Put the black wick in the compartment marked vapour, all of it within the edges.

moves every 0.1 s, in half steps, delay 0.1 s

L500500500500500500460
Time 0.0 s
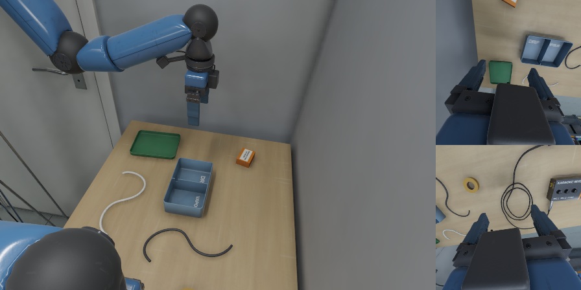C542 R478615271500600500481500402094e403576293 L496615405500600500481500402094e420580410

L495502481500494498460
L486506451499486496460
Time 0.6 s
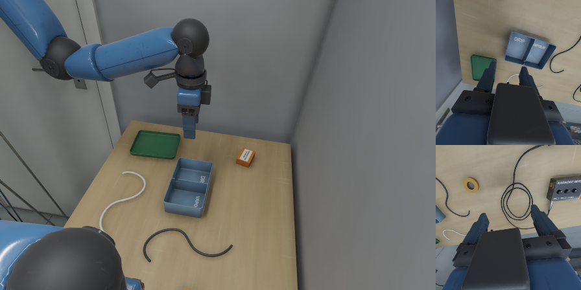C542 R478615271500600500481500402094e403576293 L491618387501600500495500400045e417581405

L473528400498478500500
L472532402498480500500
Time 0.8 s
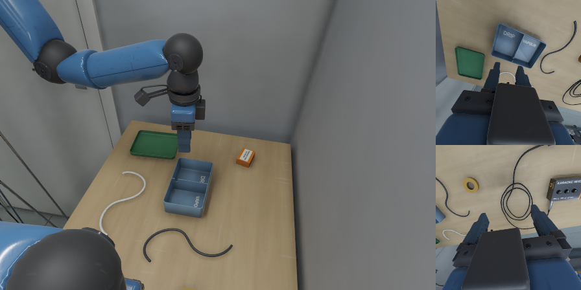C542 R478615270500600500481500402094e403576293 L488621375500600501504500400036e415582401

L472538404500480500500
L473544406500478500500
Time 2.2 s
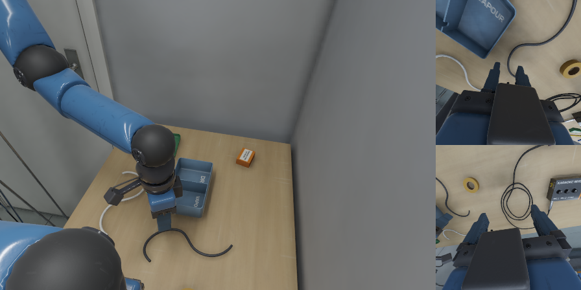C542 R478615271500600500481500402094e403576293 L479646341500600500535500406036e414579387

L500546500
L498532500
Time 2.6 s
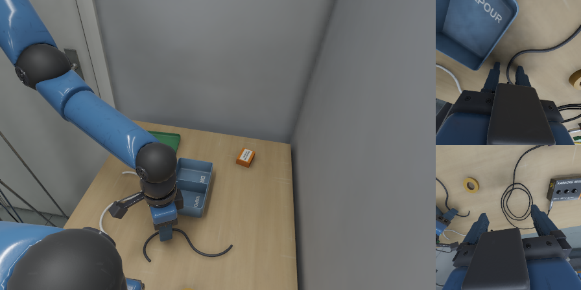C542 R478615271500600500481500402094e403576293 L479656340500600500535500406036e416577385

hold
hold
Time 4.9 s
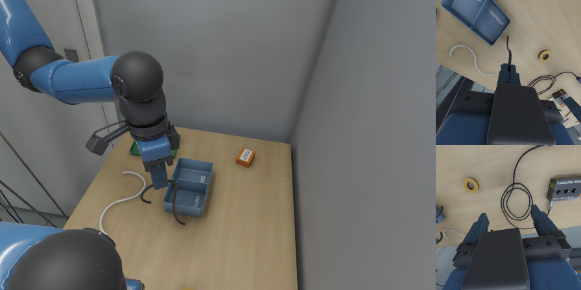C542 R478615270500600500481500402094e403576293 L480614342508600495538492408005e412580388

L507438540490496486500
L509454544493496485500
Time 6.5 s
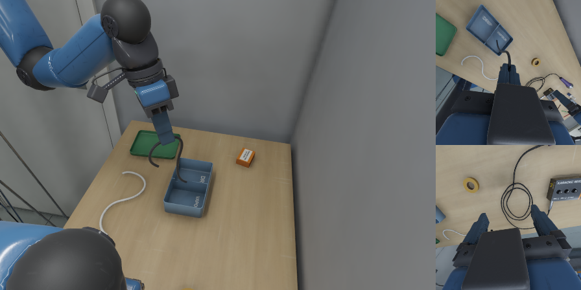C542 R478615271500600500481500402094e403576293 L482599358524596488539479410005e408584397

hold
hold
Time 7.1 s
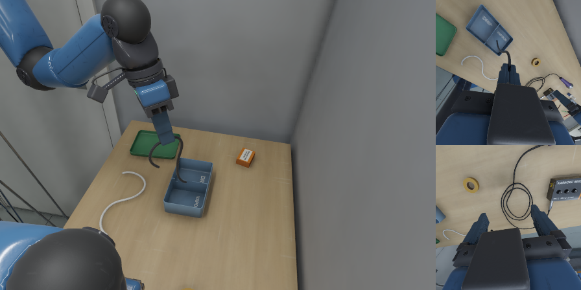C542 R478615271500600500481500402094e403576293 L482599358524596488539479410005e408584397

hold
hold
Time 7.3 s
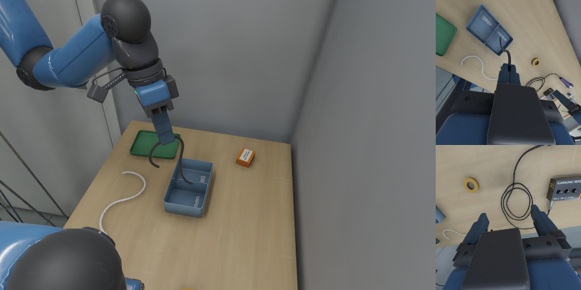C542 R478615271500600500481500402094e403576293 L482599358524596488539479410005e408584397

hold
hold
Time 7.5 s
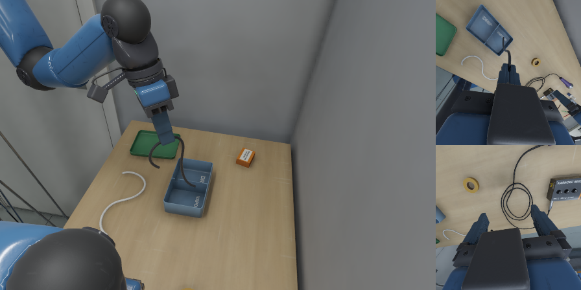C542 R478615271500600500481500402094e403576293 L482599358524596488539479410005e408584397

hold
hold
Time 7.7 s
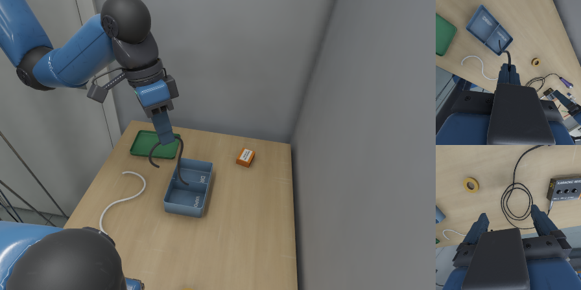C542 R478615271500600500481500402094e403576293 L482599358524596488539479410005e408584397

hold
hold
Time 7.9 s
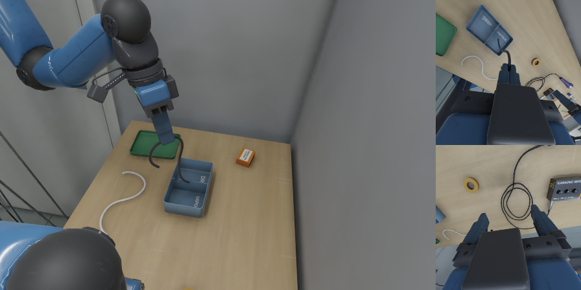C542 R478615271500600500481500402094e403576293 L482599358524596488539479410005e408584397

hold
hold
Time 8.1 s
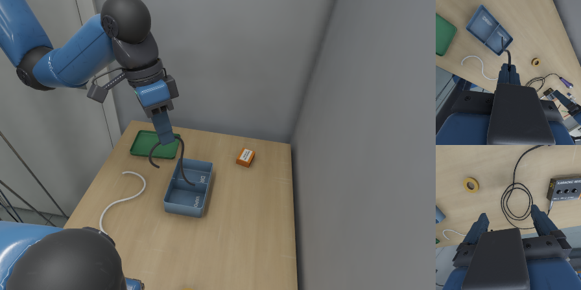C542 R478615271500600500481500402094e403576293 L482599358524596488539479410005e408584397

hold
hold
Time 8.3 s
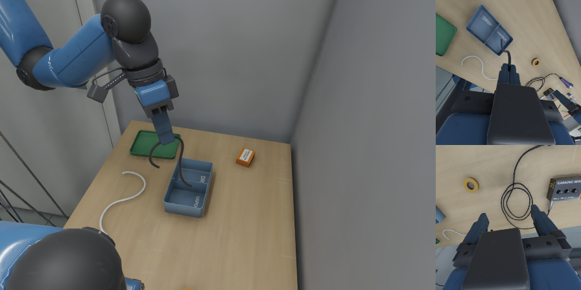C542 R478615271500600500481500402094e403576293 L482599358524596488539479410005e408584397

hold
hold
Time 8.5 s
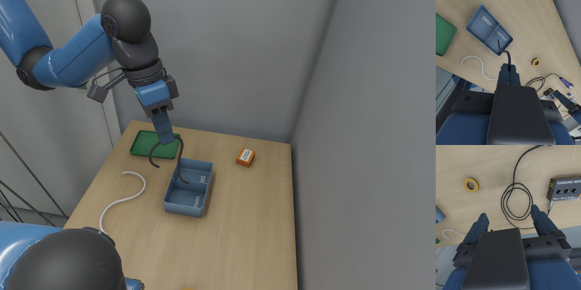C542 R478615271500600500481500402094e403576293 L482599358524596488539479410005e408584397

hold
hold
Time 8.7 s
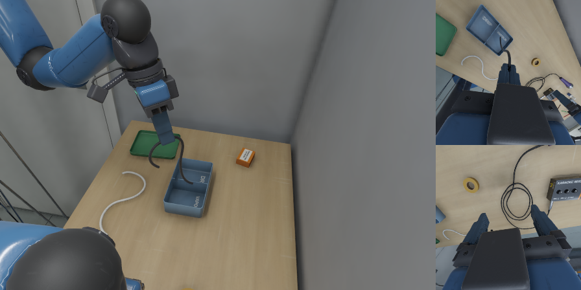C542 R478615271500600500481500402094e403576293 L482599358524596488539479410005e408584397

hold
hold
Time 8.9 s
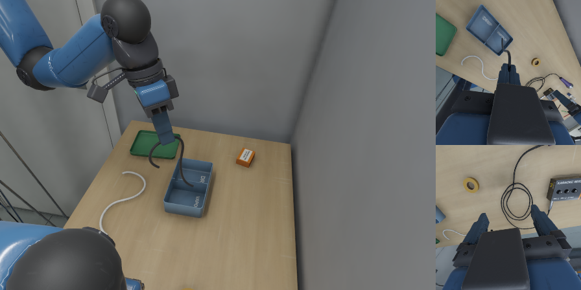C542 R478615271500600500481500402094e403576293 L482599358524596488539479410005e408584397

hold
hold
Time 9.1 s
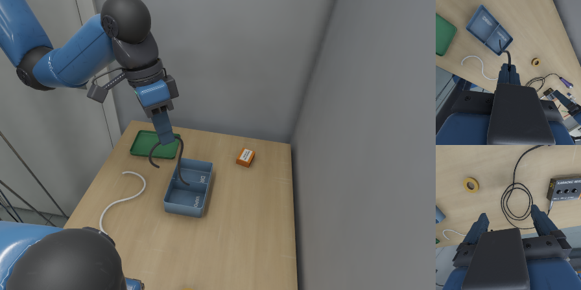C542 R478615271500600500481500402094e403576293 L482599358524596488539479410005e408584397

hold
hold
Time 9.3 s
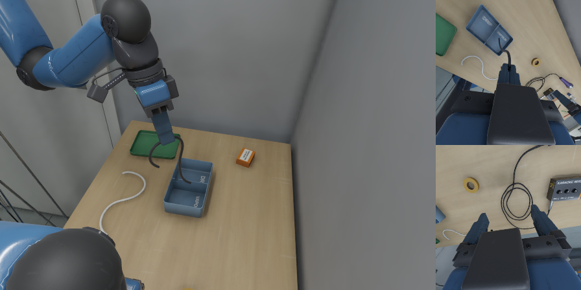C542 R478615271500600500481500402094e403576293 L482599358524596488539479410005e408584397

hold
hold
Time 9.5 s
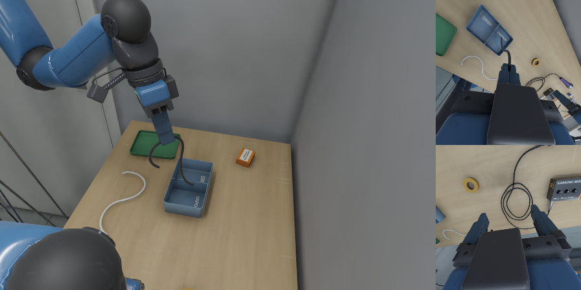C542 R478615271500600500481500402094e403576293 L482599358524596488539479410005e408584397

hold
hold
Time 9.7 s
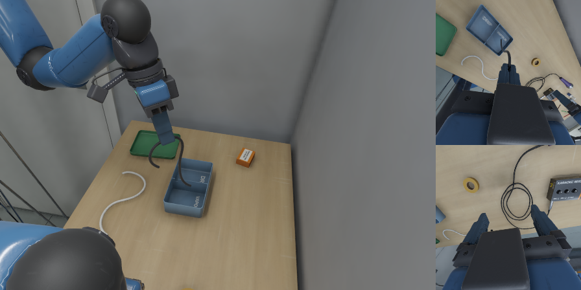C542 R478615271500600500481500402094e403576293 L482599358524596488539479410005e408584397

hold
hold
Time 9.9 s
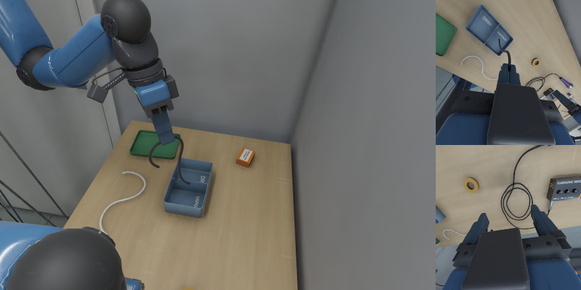C542 R478615271500600500481500402094e403576293 L482599358524596488539479410005e408584397

hold
hold
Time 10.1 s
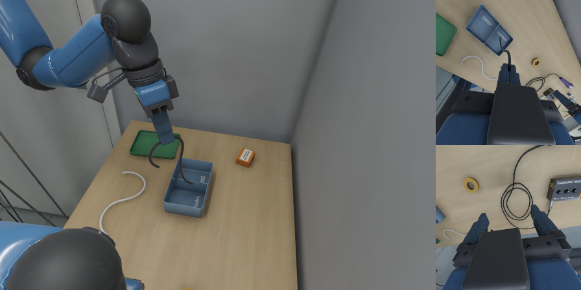C542 R478615271500600500481500402094e403576293 L482599358524596488539479410005e408584397

hold
hold
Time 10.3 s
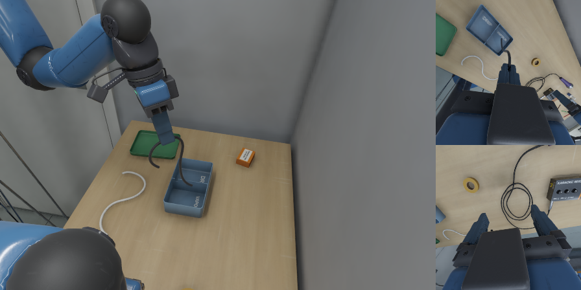C542 R478615271500600500481500402094e403576293 L482599358524596488539479410005e408584397

hold
hold
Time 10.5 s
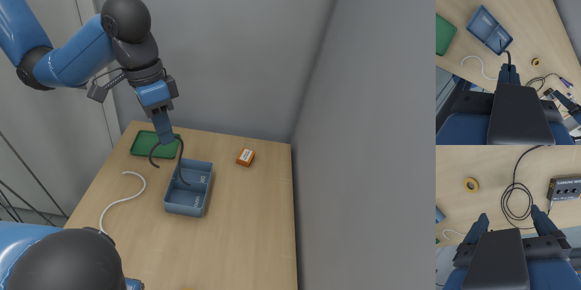C542 R478615271500600500481500402094e403576293 L482599358524596488539479410005e408584397

hold
hold
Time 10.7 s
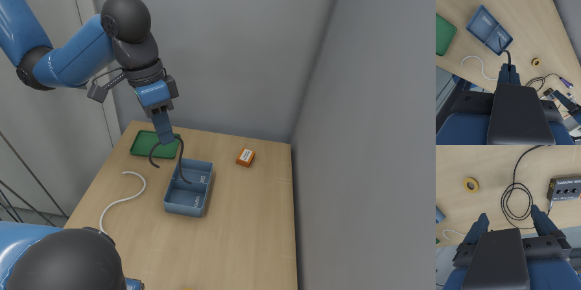C542 R478615271500600500481500402094e403576293 L482599358524596488539479410005e408584397

hold
hold
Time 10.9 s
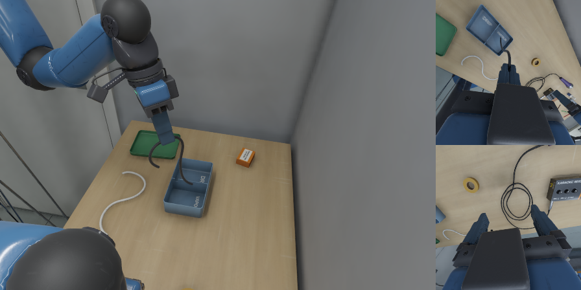C542 R478615271500600500481500402094e403576293 L482599358524596488539479410005e408584397

hold
hold
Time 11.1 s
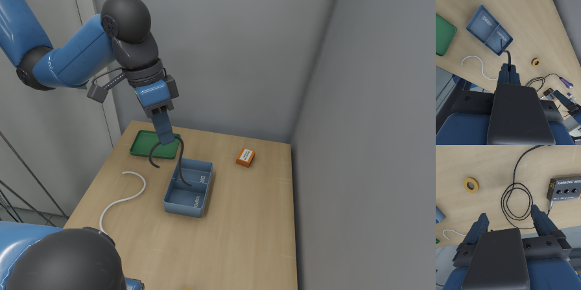C542 R478615271500600500481500402094e403576293 L482599358524596488539479410005e408584397

hold
hold
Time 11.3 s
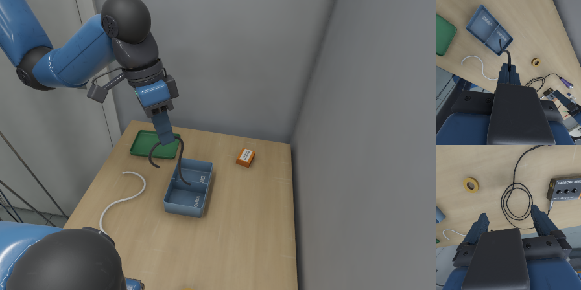C542 R478615271500600500481500402094e403576293 L482599358524596488539479410005e408584397

hold
hold
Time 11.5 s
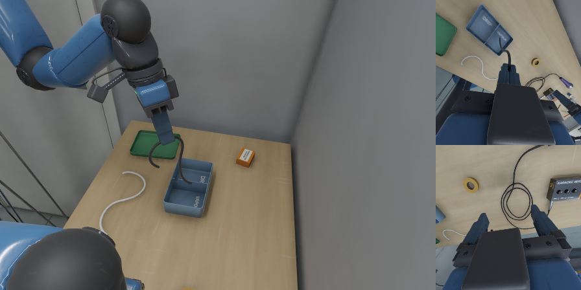C542 R478615271500600500481500402094e403576293 L482599358524596488539479410005e408584397

hold
hold
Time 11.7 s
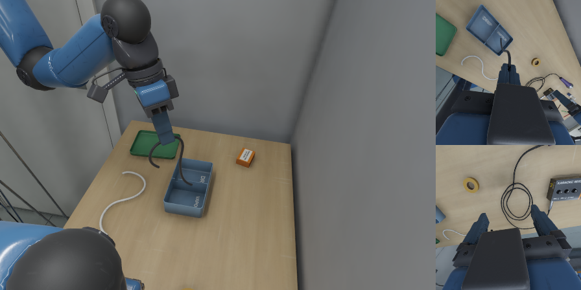C542 R478615271500600500481500402094e403576293 L482599358524596488539479410005e408584397

hold
hold
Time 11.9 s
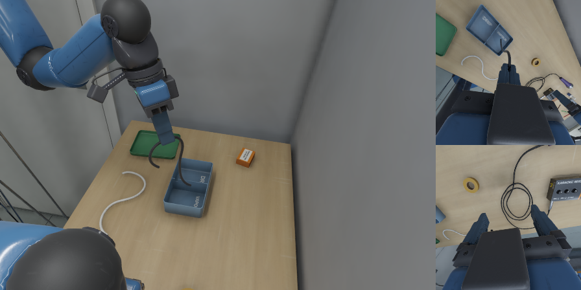C542 R478615271500600500481500402094e403576293 L482599358524596488539479410005e408584397

hold
hold
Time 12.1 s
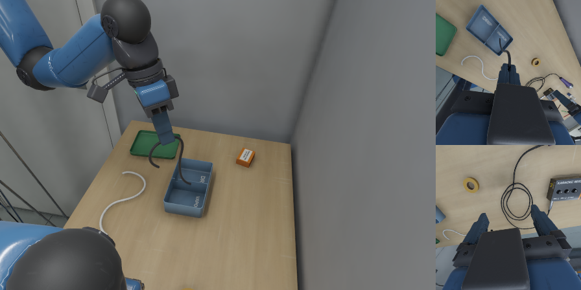C542 R478615271500600500481500402094e403576293 L482599358524596488539479410005e408584397

hold
hold
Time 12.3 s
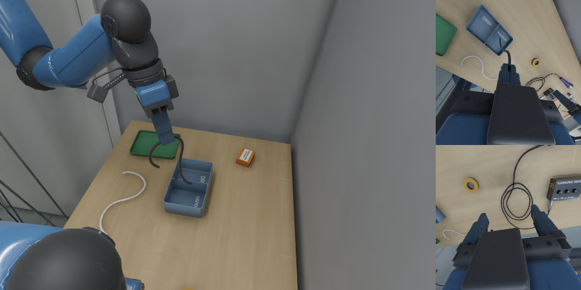C542 R478615271500600500481500402094e403576293 L482599358524596488539479410005e408584397

hold
hold
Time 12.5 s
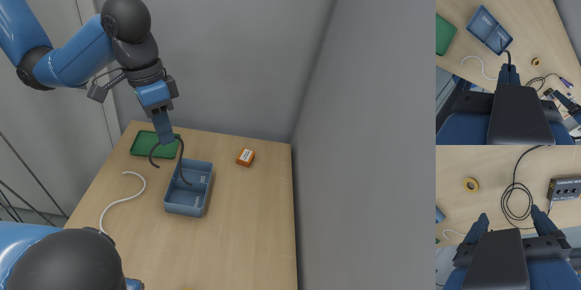C542 R478615271500600500481500402094e403576293 L482599358524596488539479410005e408584397

hold
hold
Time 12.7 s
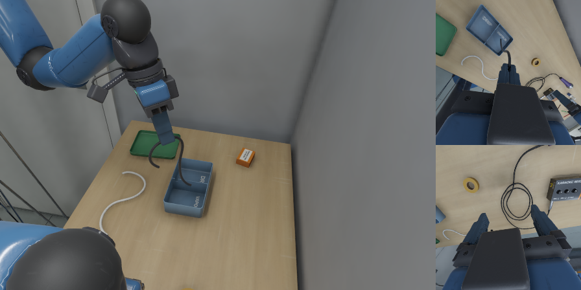C542 R478615271500600500481500402094e403576293 L482599358524596488539479410005e408584397

hold
hold
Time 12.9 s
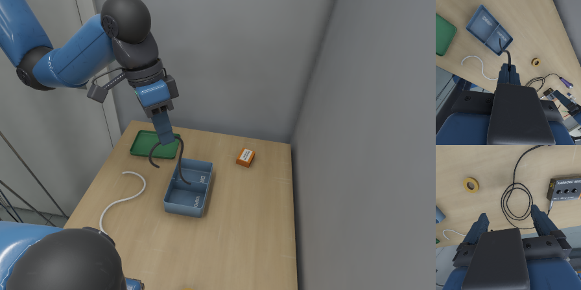C542 R478615271500600500481500402094e403576293 L482599358524596488539479410005e408584397

hold
hold
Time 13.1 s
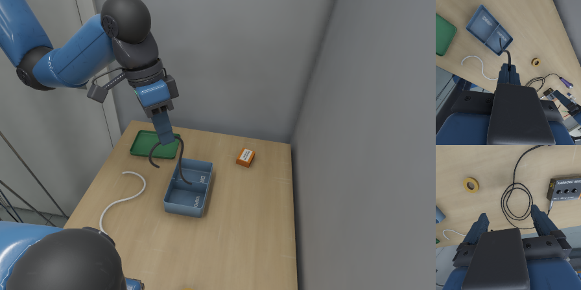C542 R478615271500600500481500402094e403576293 L482599358524596488539479410005e408584397

hold
hold
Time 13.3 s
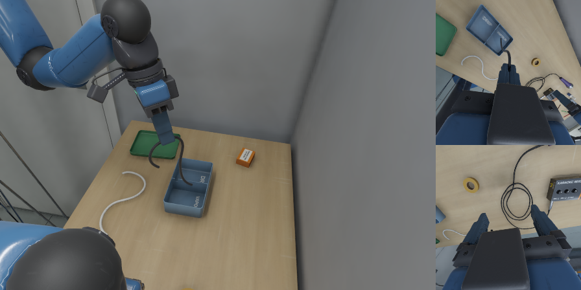C542 R478615271500600500481500402094e403576293 L482599358524596488539479410005e408584397

hold
hold
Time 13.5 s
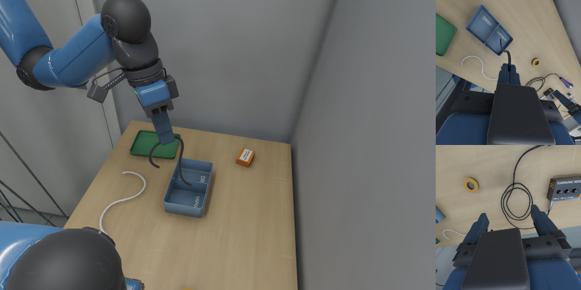C542 R478615271500600500481500402094e403576293 L482599358524596488539479410005e408584397

hold
hold
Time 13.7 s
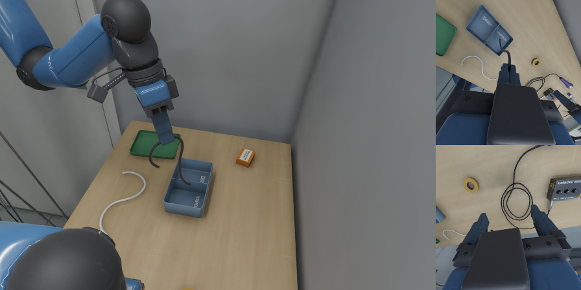C542 R478615271500600500481500402094e403576293 L482599358524596488539479410005e408584397

hold
hold
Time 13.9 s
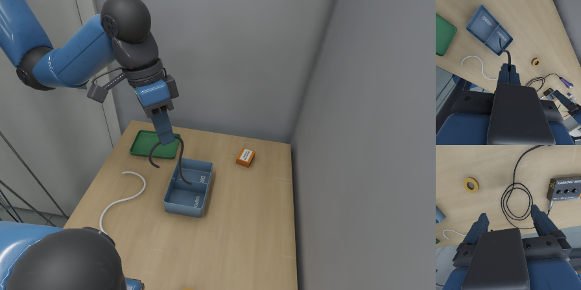C542 R478615271500600500481500402094e403576293 L482599358524596488539479410005e408584397

hold
hold
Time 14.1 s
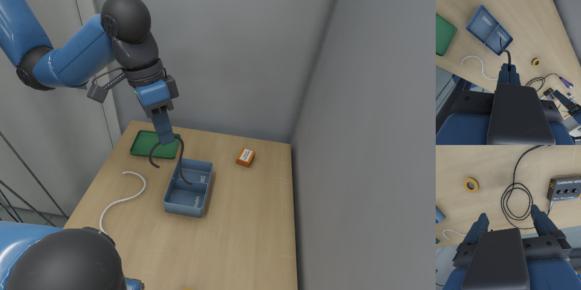C542 R478615271500600500481500402094e403576293 L482599358524596488539479410005e408584397

hold
L498522498505500509500
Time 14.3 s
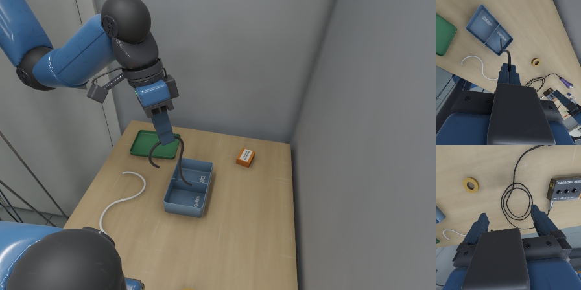C542 R478615271500600500481500402094e403576293 L482599358524596488539479410005e408584397

L500548498507500517500
L516562503509500518500
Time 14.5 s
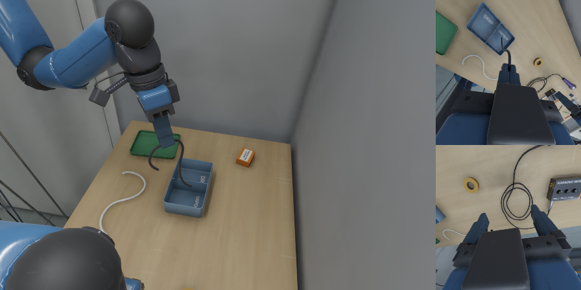C542 R478615271500600500481500402094e403576293 L482601357521597489540481410005e408584396

L531566511509500516500
L539570519509500516500
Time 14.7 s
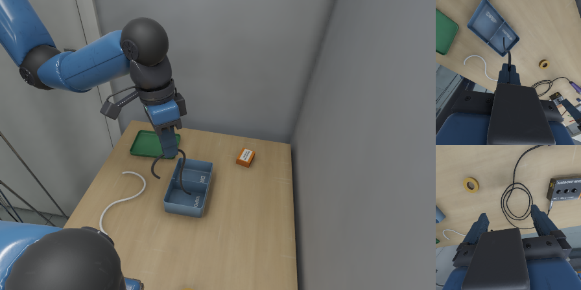C542 R478615271500600500481500402094e403576293 L484610358512599494541489410005e411583396

L539574523507500515500
L530578523506500511500
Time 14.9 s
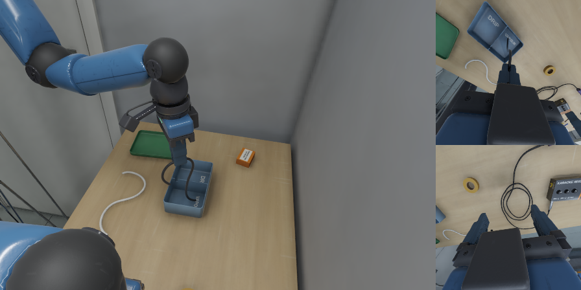C542 R478615271500600500481500402094e403576293 L488616360507600496542494409005e414581395

L519580518505500509500
L505582507503500505500
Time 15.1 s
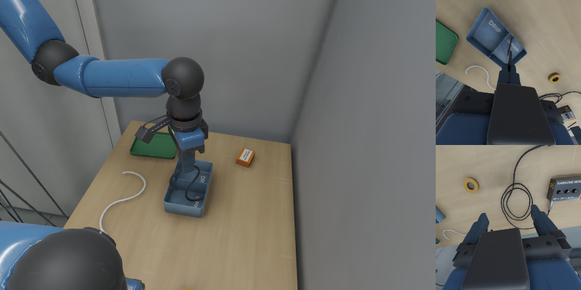C542 R478615271500600500481500402094e403576293 L492627363501600499542499409005e418579395

R498498500 L495582495
L489580492
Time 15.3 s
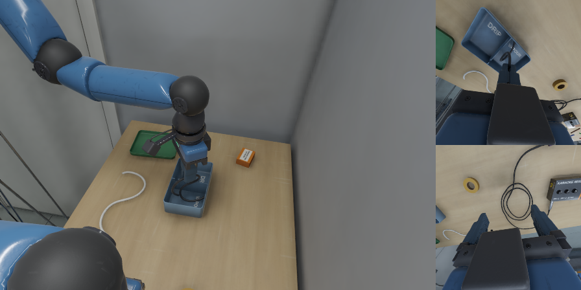C542 R478615271500600500481500402094e403576293 L492636363499600500542501409005e419578395

L491574494
L494560497
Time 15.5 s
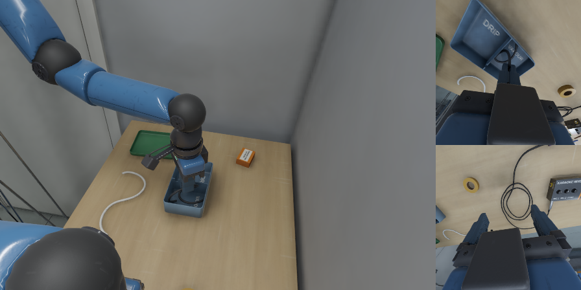C542 R478615271500600500481500402094e403576293 L491643362500600500542501409005e419578394

L498544498
L500522500
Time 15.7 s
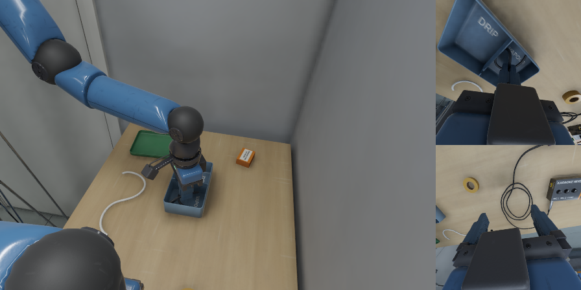C542 R478615271500600500481500402094e403576293 L491651362500600500542500409005e419578394

L500506500
hold
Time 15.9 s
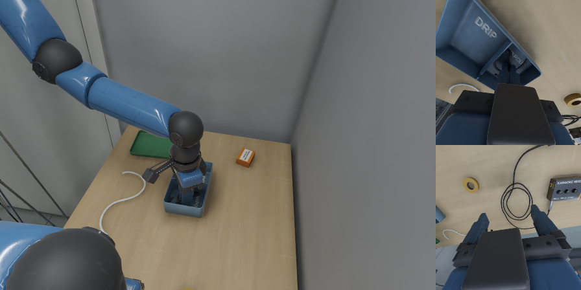C542 R478615271500600500481500402094e403576293 L491653362500600500542500409005e419578394

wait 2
L500500502500500500521
hold
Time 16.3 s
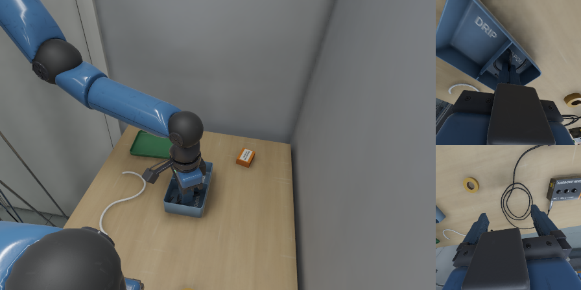C542 R478615271500600500481500402094e403576293 L491653362500600500542500409005e419578394

hold
hold
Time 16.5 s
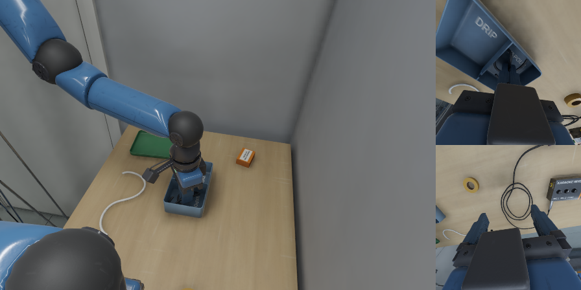C542 R478615271500600500481500402094e403576293 L491653362500600500542500409008e419578394

hold
hold
